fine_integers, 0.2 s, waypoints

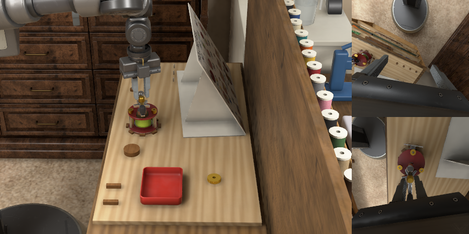R 465 -239 1011, 0 0 -100, 99 12 0, 22. L 308 76 1149, 0 0 -100, 0 100 0, 110. Base. Camera 243 -1721 1912, 18 82 -55, 98 -22 -1
46511,-23907,101106,20846,23482,-44,2169,30755,7638,114906,-14,31413,-4,11000,0,0,0

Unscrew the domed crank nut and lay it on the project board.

46494,-23875,101547,26368,17065,-45,2168,30728,7659,114891,-14,31411,-4,11000,12,0,0
